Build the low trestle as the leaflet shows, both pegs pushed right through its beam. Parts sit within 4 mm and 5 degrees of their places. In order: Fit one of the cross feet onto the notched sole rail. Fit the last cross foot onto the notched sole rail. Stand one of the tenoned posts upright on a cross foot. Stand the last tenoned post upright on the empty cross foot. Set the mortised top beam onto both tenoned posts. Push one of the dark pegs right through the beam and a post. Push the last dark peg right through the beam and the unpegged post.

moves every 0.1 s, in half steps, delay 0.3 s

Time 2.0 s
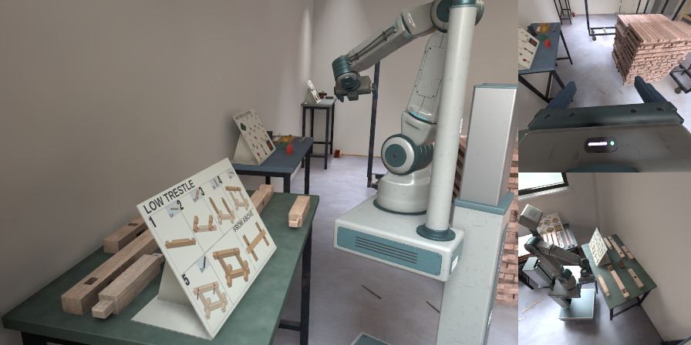C515 R592529615542544579590487459110e620467508

hold
R497500507498502500500
R491502518496506503492
R480506538495510505500
R471510556493516507492
R464518571490522512500
R456526583488524514493
R452538588488524514500
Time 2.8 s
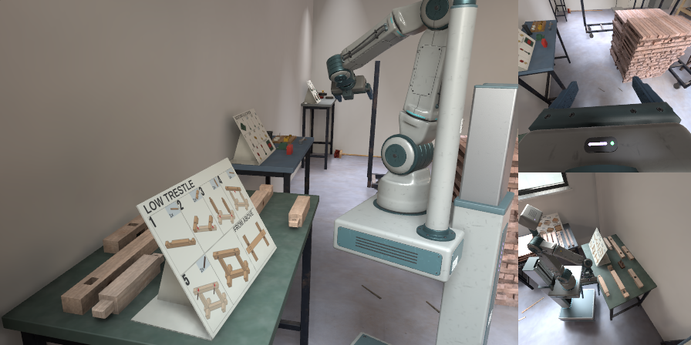C515 R589529620545548575588488454094e616465514

R454548587488524514495
R461550578490522514500
R465548565494520511500
R474538547495514509500
R481526532497508507500
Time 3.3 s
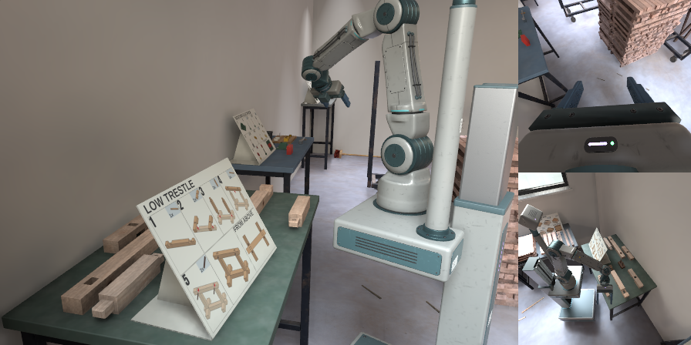C515 R577539643554562557576493436082e595465542

R491514516499504504500
hold
R500500500500500500500
hold
hold
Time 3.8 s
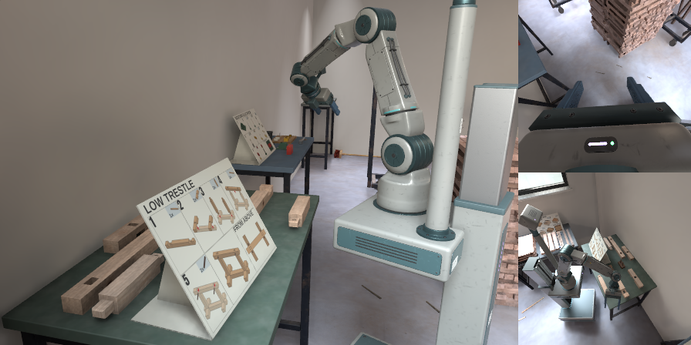C515 R571547652555567549570495428082e584471558

B495500500
R500500500 B483500500
B468500500
B455500501
B448500501
B446500501
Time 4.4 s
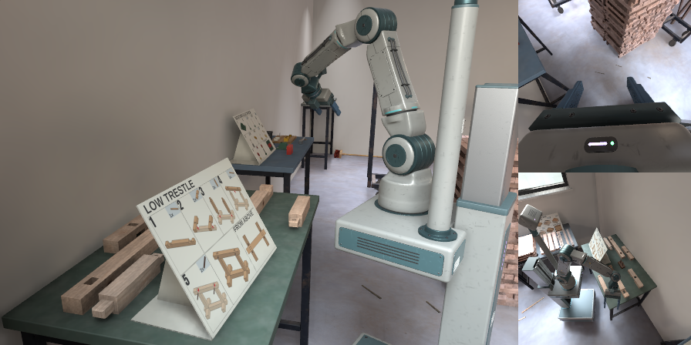C515 R573547651556567549570494428082e587471556

B449500501
B458500501
B471500500
B487500500
B498500504
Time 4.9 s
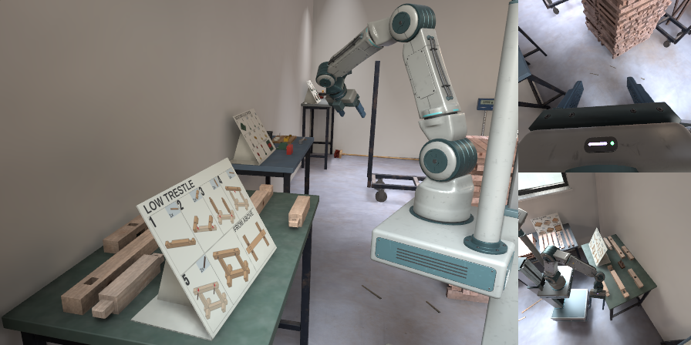C515 R594546634555567549570495429082e607471539

B502500513
B501500524
R500498498 B500500535
B500500544
B500500552
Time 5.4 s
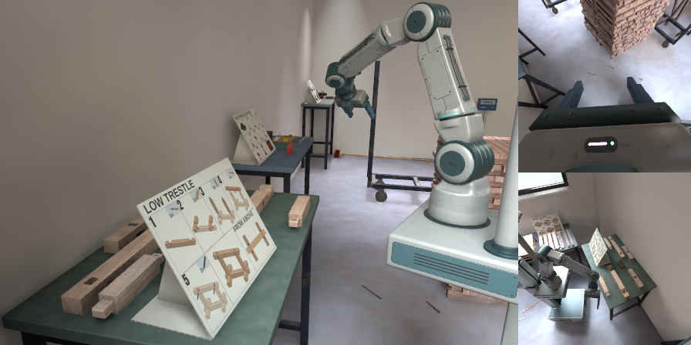C515 R598547629555567550571495430082e613471534

R498500498 B500500559
B500500565
B500500571
B500500575
R500500500 B500500579
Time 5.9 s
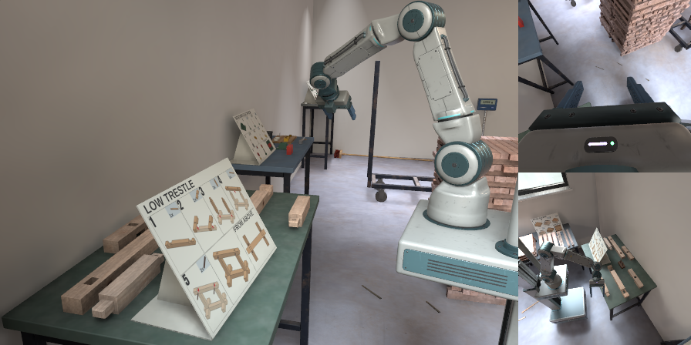C515 R576546618545567559582495443082e606471528

B500500581
B500500581
B500500580
B500500578
B500500575
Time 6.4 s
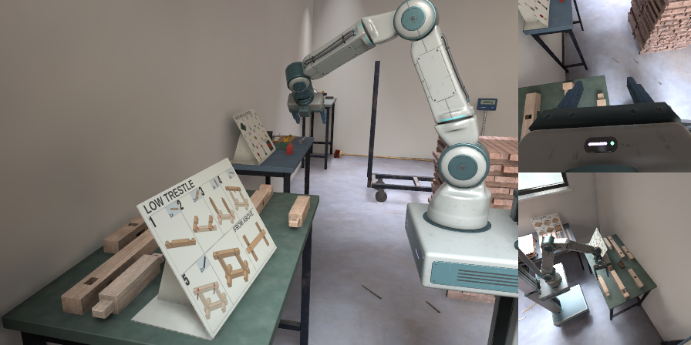C515 R544547593527567569595495468082e598471515

B500500570
B500500564
B500500557
B500500549
R500500502 B500500540
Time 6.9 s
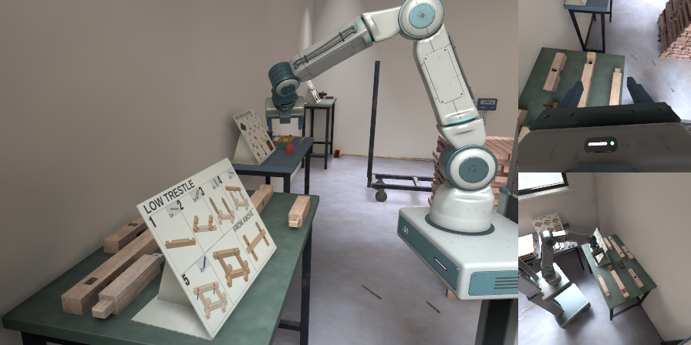C515 R520547560506567574600495496082e595471501

B500500531
B500500521
R500500502 B500500511
R501500504 B503500503
B511500499
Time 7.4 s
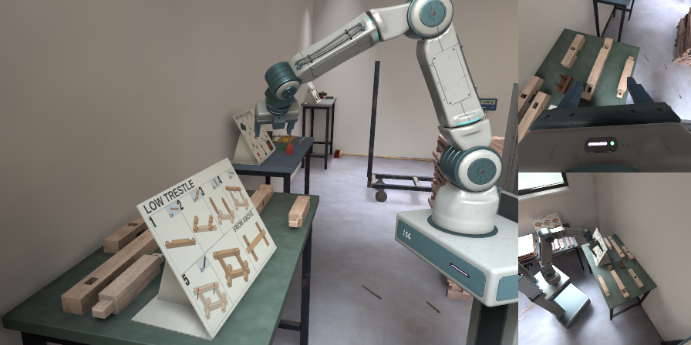C515 R510547537493567574599495514082e594471492

B522500499
B534500500
R498502498 B544500501
B552500501
B559500501
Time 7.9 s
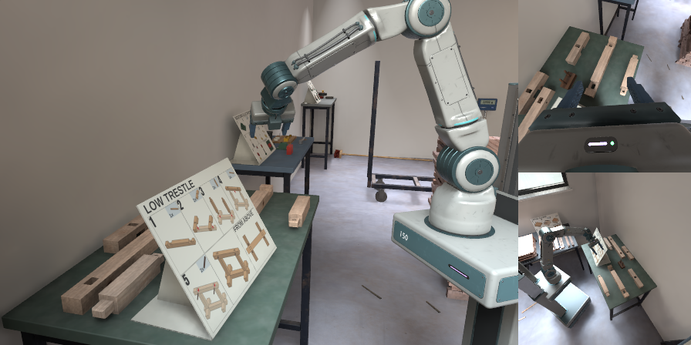C515 R506546533492567574599495516082e590471489

B563500501
B565500501
B564500501
B561500501
B557500501
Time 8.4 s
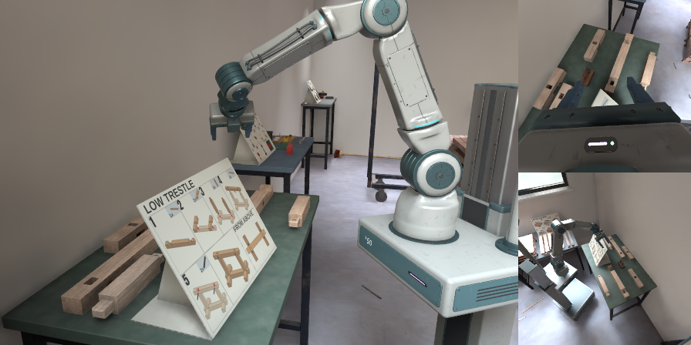C515 R477547525491567574599495516082e562471481

B550500501
B541500501
B530500500
B519500500
hold
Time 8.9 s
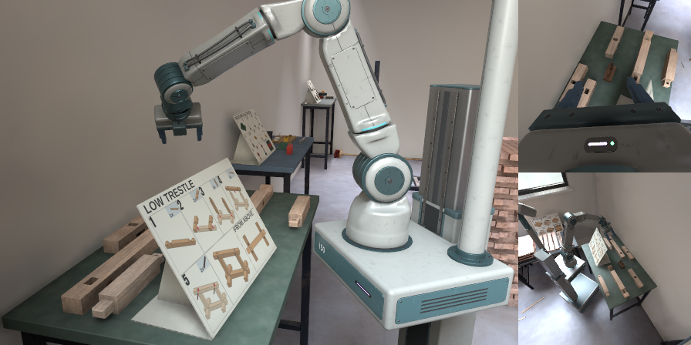C515 R446547515491567574598495517082e531471472

hold
hold
hold
hold
hold
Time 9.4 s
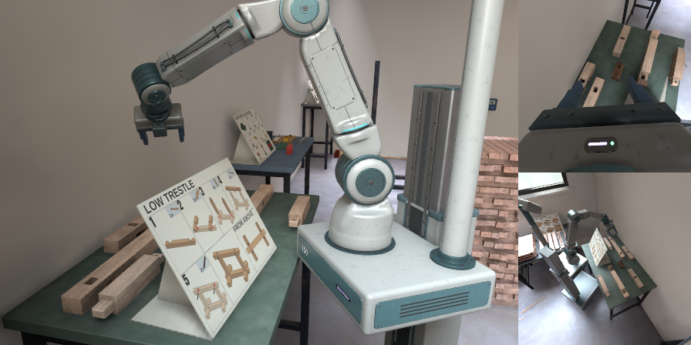C515 R438547513491567574598495517082e523471469

R492512501498502500497
R482528503496506501500
R468550506494512501500
R456570506490514502495
R442590506488518502500
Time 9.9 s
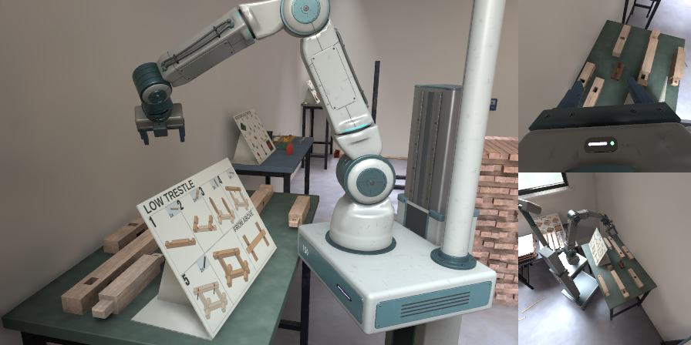C515 R437547513491568573599495516079e522472469

R435600509486522502497
R433606510484522503500
R435606509484522503500
R434606507487522504500
R432604508487522506500
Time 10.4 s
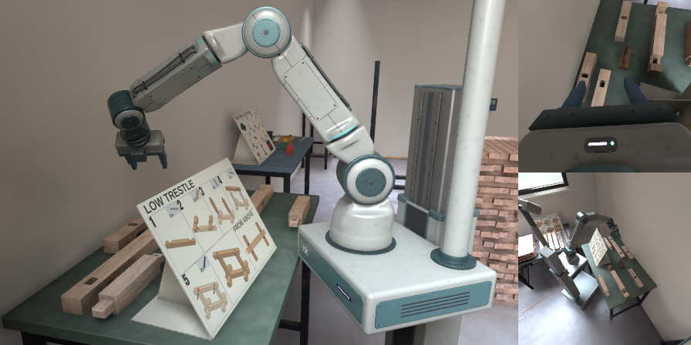C515 R424568514502574567600497501071e501484471

R438592507487520506500
R450578507489516506500
R464556504492510503500
R476534502496506503500
R488516502498504502500
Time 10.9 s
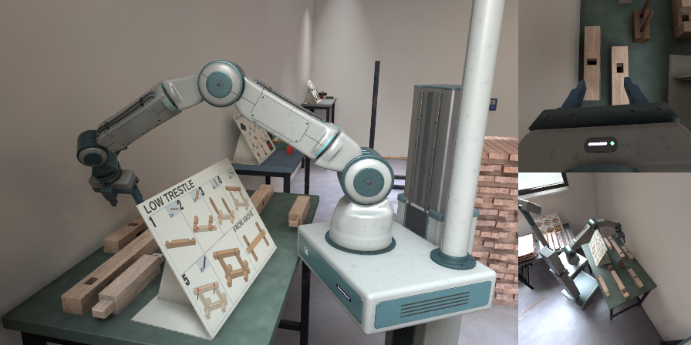C515 R406596516512582555598499480071e478510477

hold
hold
hold
hold
R499510506500500500503
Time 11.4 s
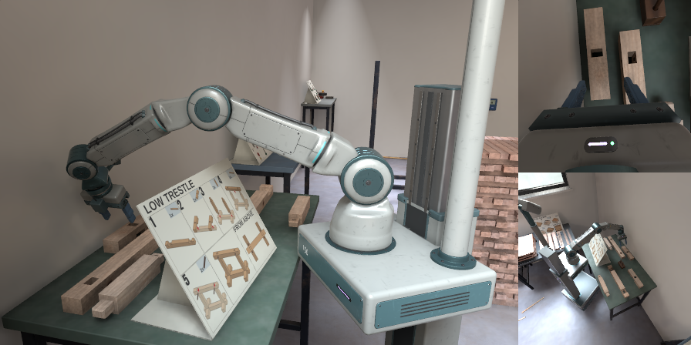C515 R400605517514585551596500474071e473521479

R498524514
R499546529500498500500
R500560536
R500562536
R499554531
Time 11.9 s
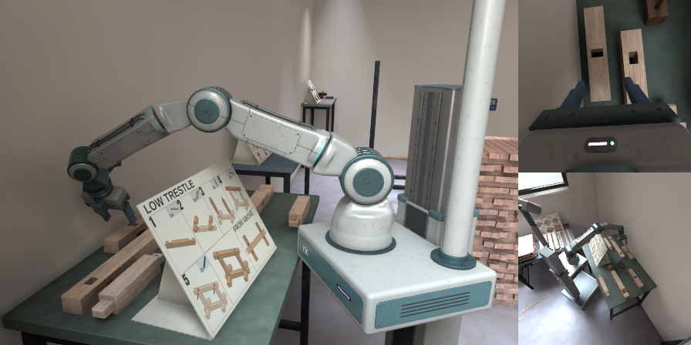C515 R400607519514585551596500474074e472523480

R502544522
R502536514
R503524508
R501514506
R500508502
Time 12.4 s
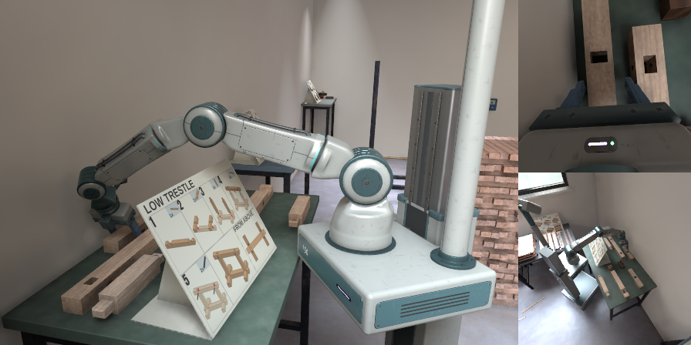C515 R400622527513585551597500475074e470532484

hold
hold
R500498500498500498460
R500498500498500498460
R500500502500500500460
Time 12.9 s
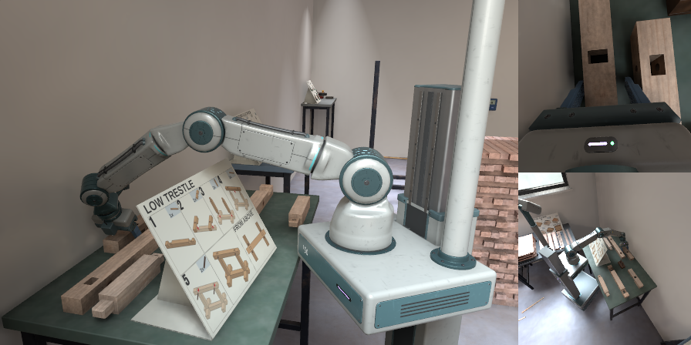C515 R401626528513585551597500475074e469535485

R502502500500500500490
R502502500500500500490
R502502500500500500490
hold
hold
hold
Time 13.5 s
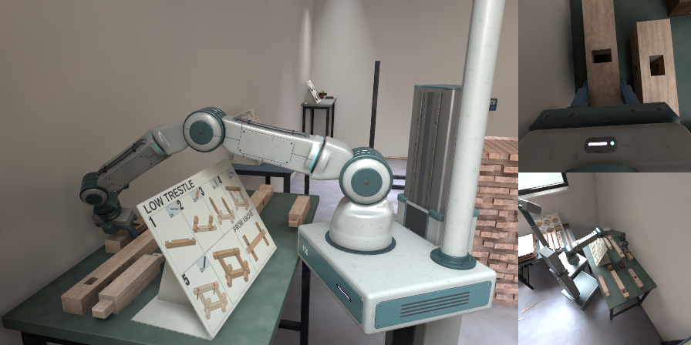C515 R401626528514585551597499475050e469535485

hold
R500492500
R500482502
R503462504
R510446508502498500500
R524430518502496500500
R537422528502494500500
R554422541502490500500
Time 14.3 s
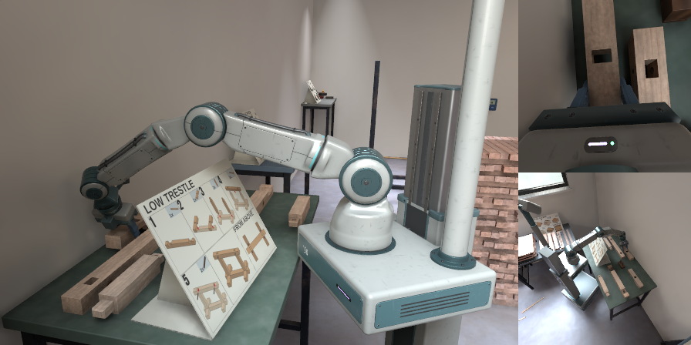C515 R401620529513585551597500475050e470532485

R568426551502486500500
R576430562500484500500e570404528
R578436565500482500500e574414530
R581444567502480500500e574424526
R581450569504480499500
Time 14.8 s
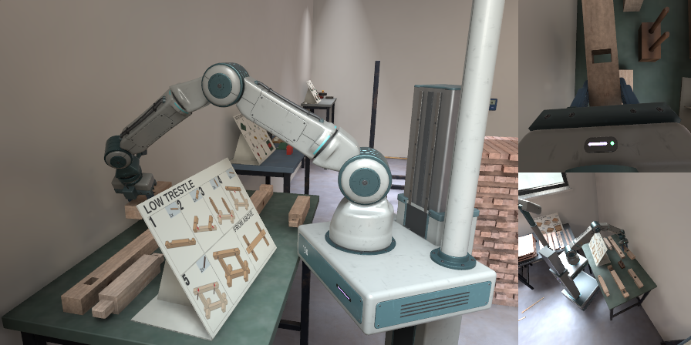C515 R415601540508585553599500485050e481509488

R584456573502476502500
R586464574502474500500
R590474574504472499500
R589484570504468499500
R593494565504462499500
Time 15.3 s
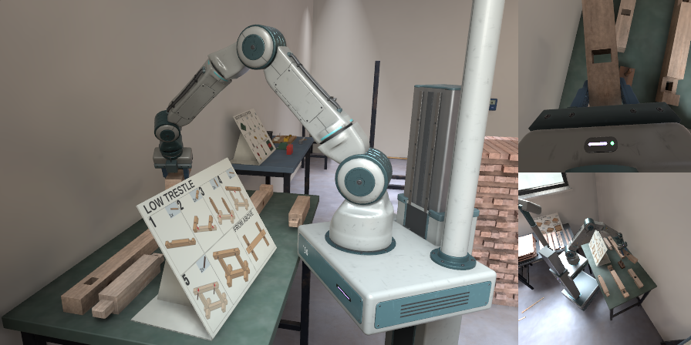C515 R437587559496584554600501506050e502488495

R596504558504458501500
R597520544504452501500
R596532528506448499500
R590542503506446499500e506496499
R580546480506446499500e490504500
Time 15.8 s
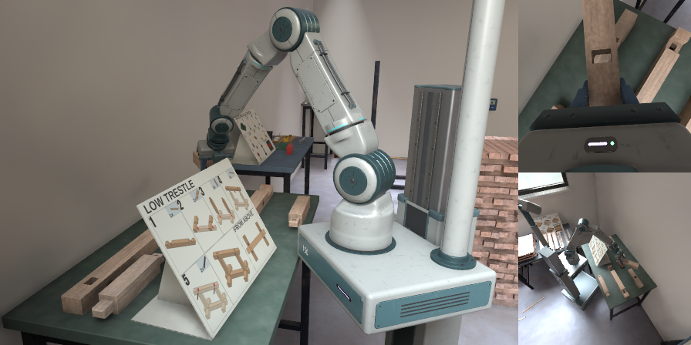C515 R463586577476582552591501541050e521478501

R574550459506448499500e487508508
R569556439506446497500e491512518
R560558423506450497500
R548558416506454499500
R536552425506464499500
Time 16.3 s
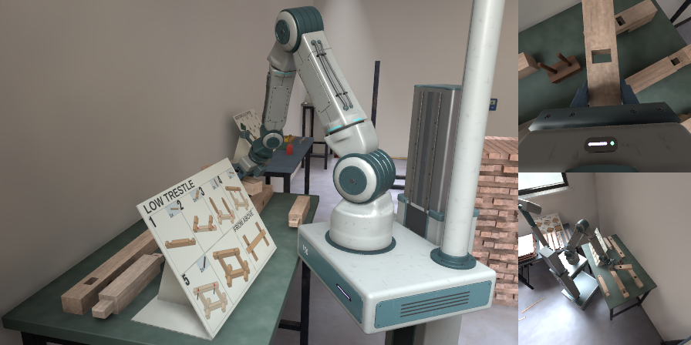C515 R486599572453580538559496581050e524477504

R524544441504474497500
R514532463502484498500
R507522481500492500500
R503512493
hold
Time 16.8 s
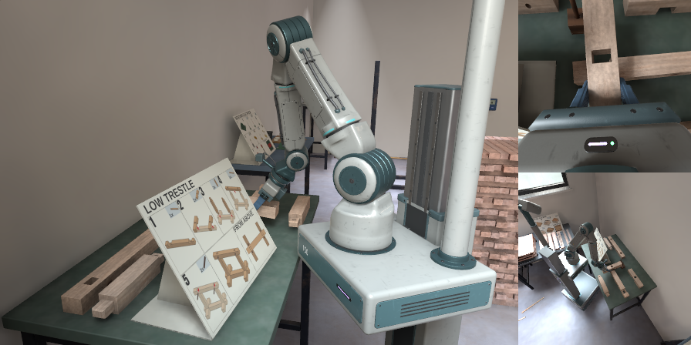C515 R496612553445580523528491596050e519483510

hold
hold
R503500504
R503500508
R503504506
R502508502
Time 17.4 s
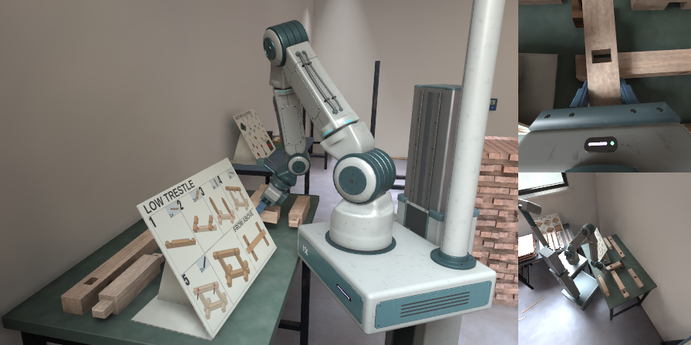C515 R497615552444580522526491596050e517485512

R500508500
R500506500
R498504500
R496502501
R496500501
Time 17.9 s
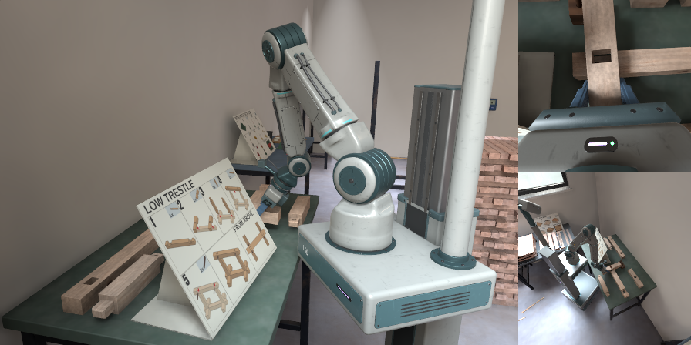C515 R497616553444580522526491596050e516487514

R498500500500500500500
R498506502497500494500
R498510502496500489500
R498510502498500488500
R500508500
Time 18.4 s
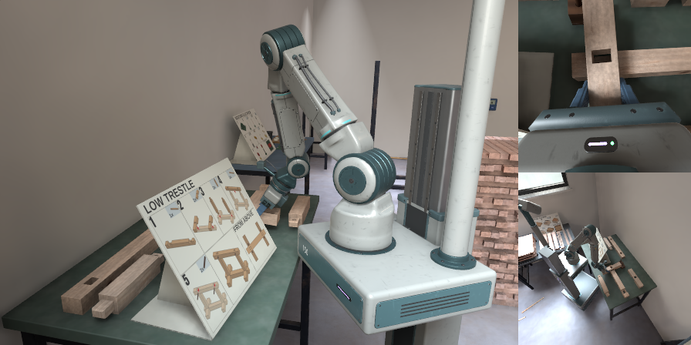C515 R497617553444580522526491596050e515488514

R500506500500500498500
R500506500
R500504498
R499502494
hold
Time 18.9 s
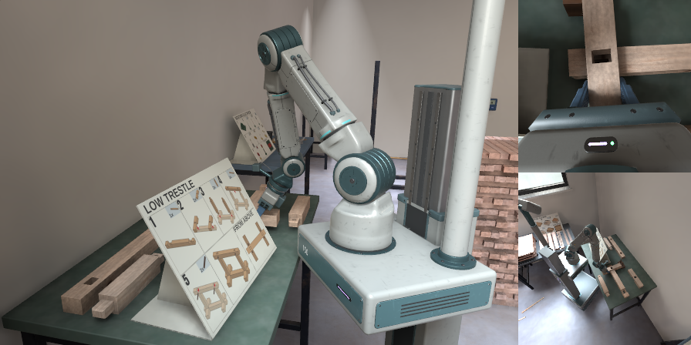C515 R496620554451585521525491596050e513488513

R500500498498500500500
R500506498494500501500
R502510498492500503500
R502510498492500503500
R502510498492500501500
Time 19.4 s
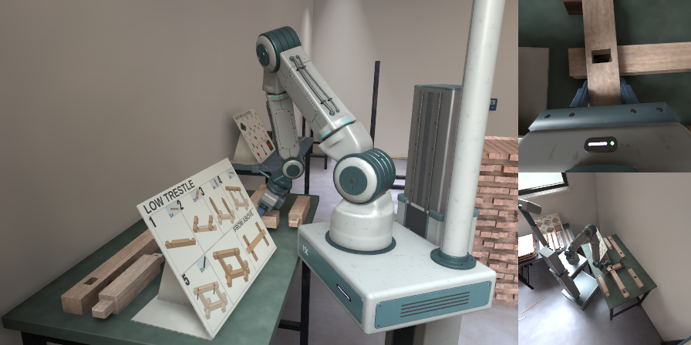C515 R496621553451585520525492596050e513489513

R500510500494500501500
R500510500496500501500
R500508500
R500506500
R500504500500500502500
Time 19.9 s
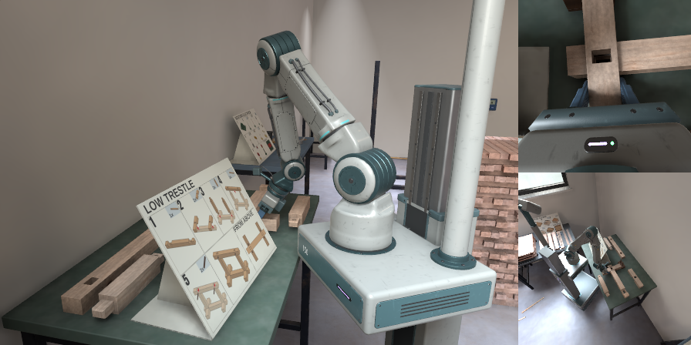C515 R496624553450585514526499597050e513491518

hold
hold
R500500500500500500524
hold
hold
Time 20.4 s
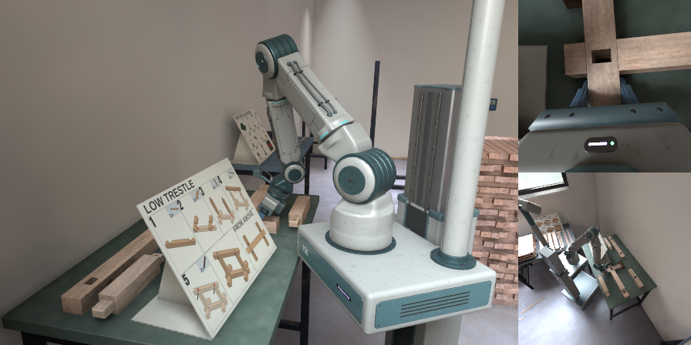C515 R496626553449585514526500597050e512493519

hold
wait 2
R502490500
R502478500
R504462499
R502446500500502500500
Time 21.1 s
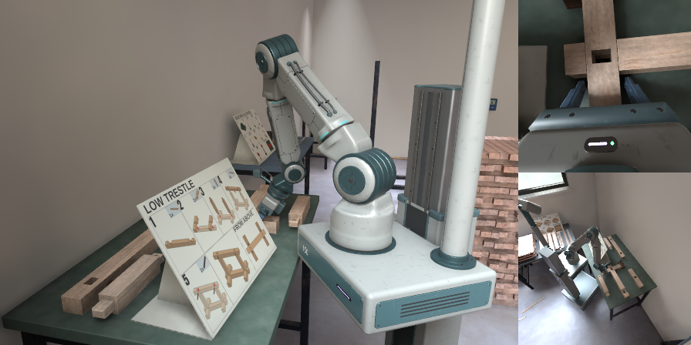C515 R496626553449585514526500597074e512493519

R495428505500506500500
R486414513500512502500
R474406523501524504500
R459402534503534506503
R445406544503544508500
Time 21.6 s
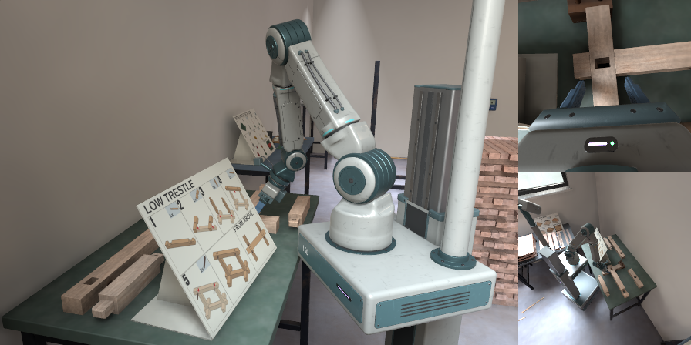C515 R496613553449585515528500596074e520483511

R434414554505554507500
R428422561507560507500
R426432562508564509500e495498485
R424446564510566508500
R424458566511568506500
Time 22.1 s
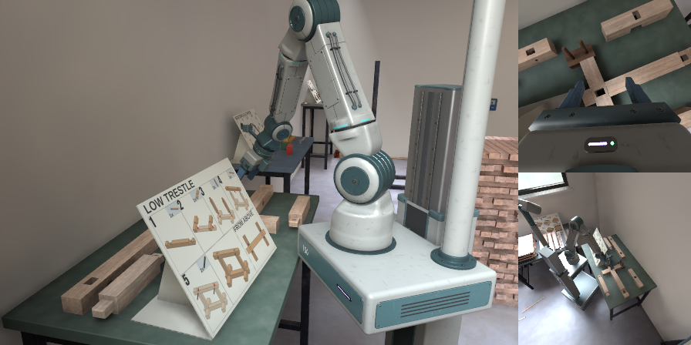C515 R484588563453581535559500580077e532471494

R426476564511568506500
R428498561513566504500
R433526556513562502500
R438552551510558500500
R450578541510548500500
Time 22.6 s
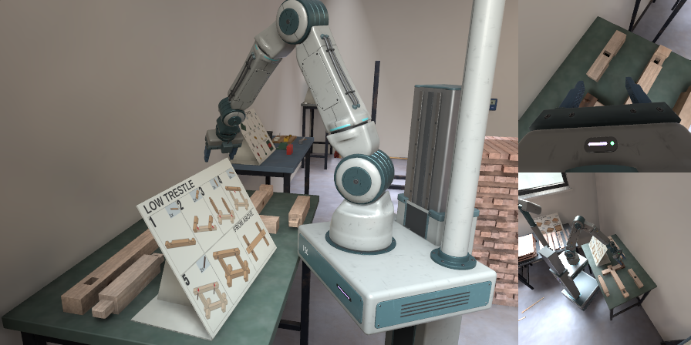C515 R464575580479575563595500531077e522475494

R461596531508536499500
R475598521506524499500
R486588513504514499500
R493564505502508500500
R496542503
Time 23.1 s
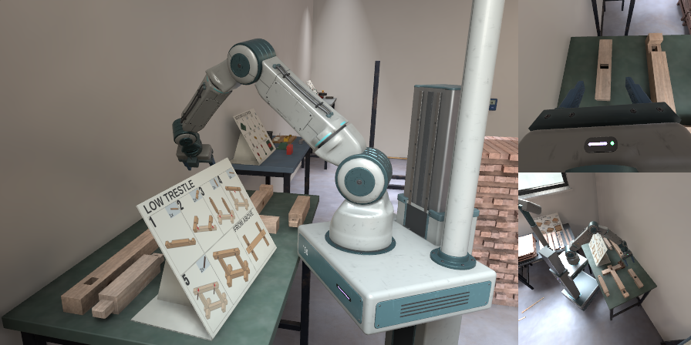C515 R449590593513568572598500482077e493499502

R500522500
R500506500
hold
hold
R504510510
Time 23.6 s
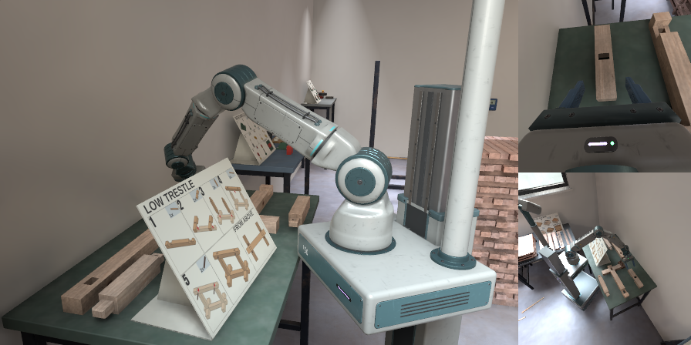C515 R447605595519567572597500475077e485512504

R506520521
R508536535
R512546545498500500500
R514550546
R511548539
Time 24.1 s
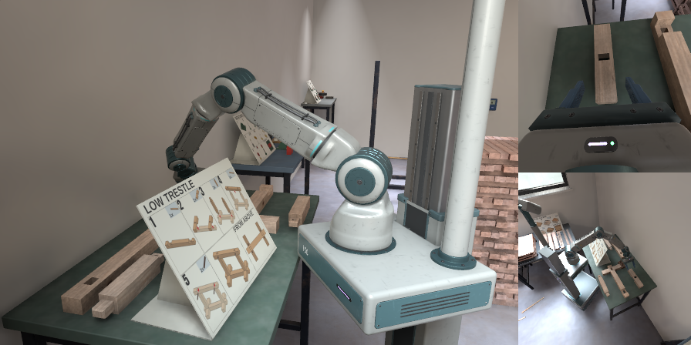C515 R447608598519567572597500475077e485514506

R507540527500500500500
R505530519
R504520513
R503514508
hold
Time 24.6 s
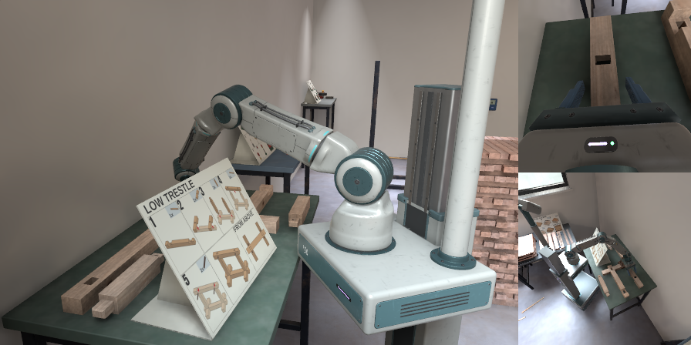C515 R450621608519568571597499474077e483525514

hold
R500500500500500500460
R500500500500500500460
R500500500500500500460
R500500500500500500460
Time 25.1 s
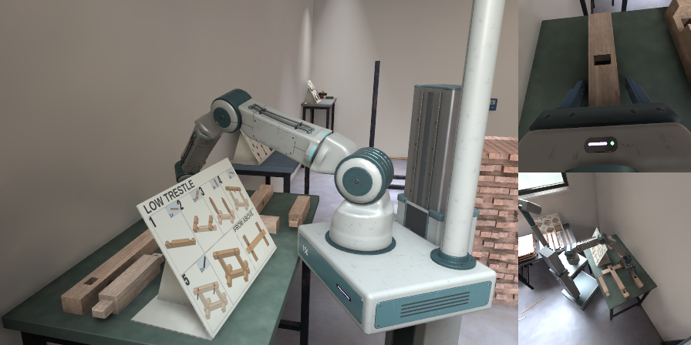C515 R451623609519568571597499474077e483527516

R500500500500500500490
R500500500500500500490
R500500500500500500490
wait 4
R500490500
R500480500
R499462504500498500500
R497448509502496500500
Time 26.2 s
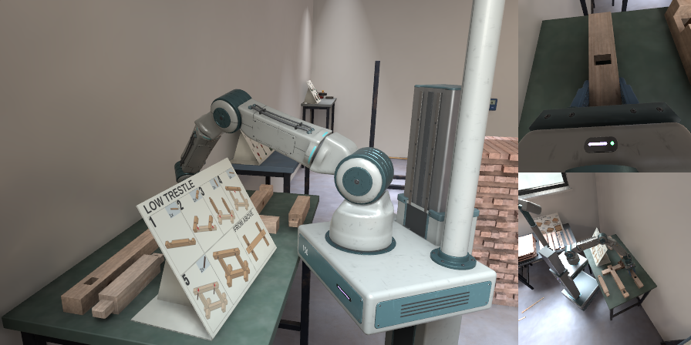C515 R451623609519568571597499474050e483528516

R496434521502488500500
R494422538502478500500
R495416554504466501500
R499418563505456503500
R509426565505450503500
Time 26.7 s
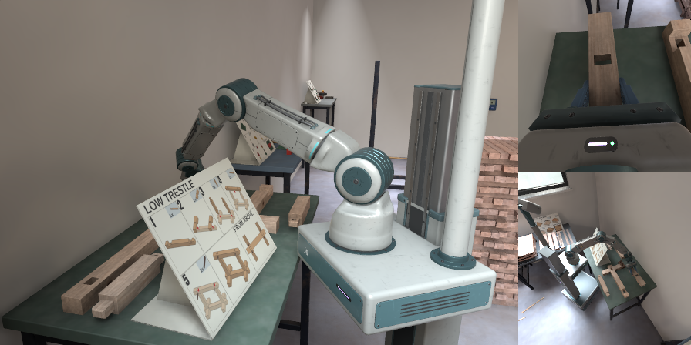C515 R450610613514568572598499481050e486520516

R521434563504446501500
R536448553506444501500
R552462542506442501500
R568482527506442501500e544480521
R582496516506444501500e539490524
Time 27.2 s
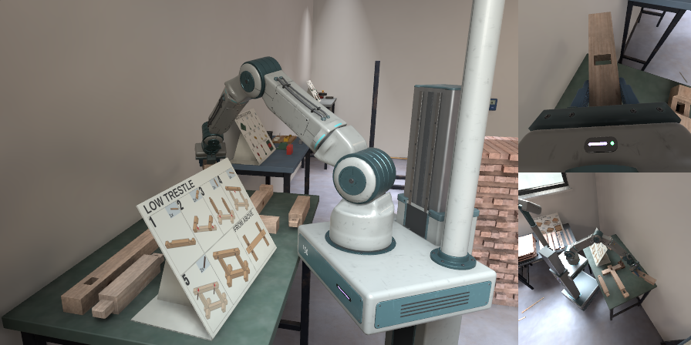C515 R452591630480565573597501526050e501506523

R592512504506448499500
R601524497504450499500
R603534488504454499500
R602542482504458499500
R599548476504462499500
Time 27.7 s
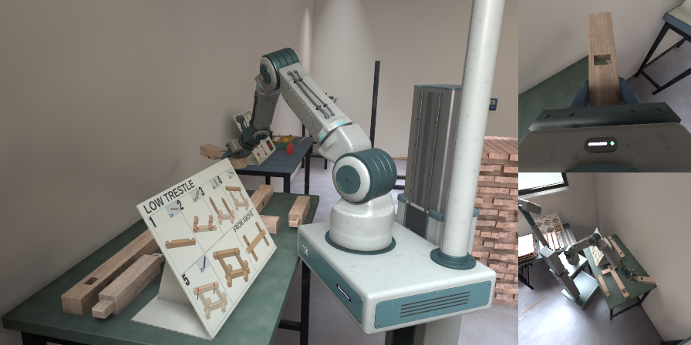C515 R473589635445561557570498571050e515501530

R599550474504466499500
R595554473504470499500
R587554473504474499500
R571550477502480500500
R552542483500484500500
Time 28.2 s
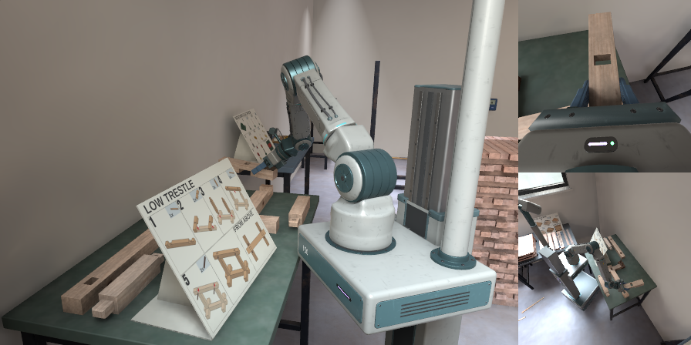C515 R500600629428560536540493591050e530506543

R529532489
R513520496502496500500
R504510497
hold
hold
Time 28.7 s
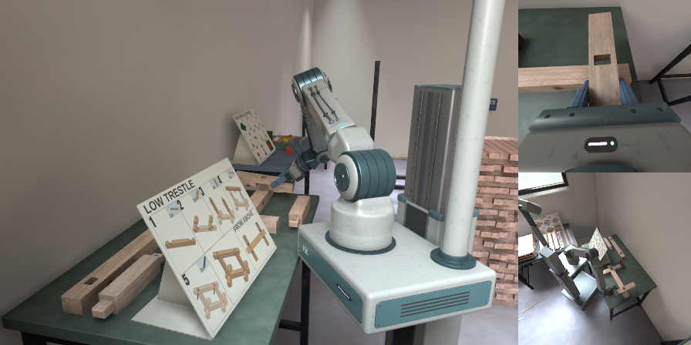C515 R514612625424560526526492596050e538514551

hold
R500498502
R501500506
R501502508500502502500
R501506504
R500508502
R500508500
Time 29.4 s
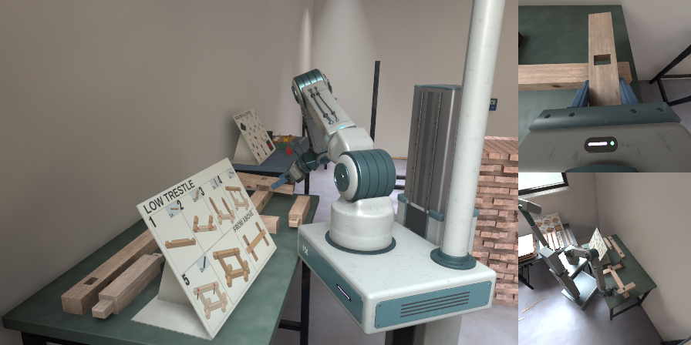C515 R515613625424560525525491596050e538516552

R498504500
R496502501
R496500501500500500500
R496502501
R498504500497500496500
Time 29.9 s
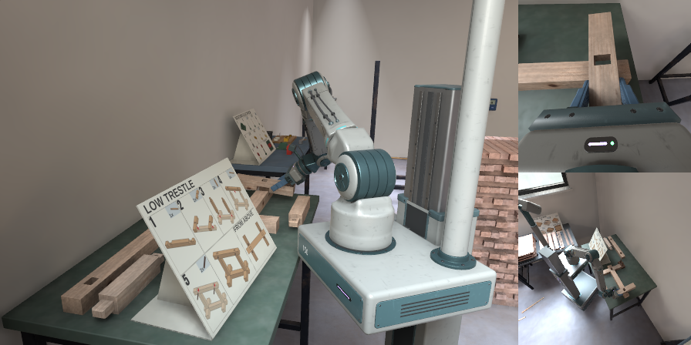C515 R515615626424560526526491596050e539517553

R498508502496498490500
R498508502498498488500
R500508500499498492500
R500508500499500496500
R500508502
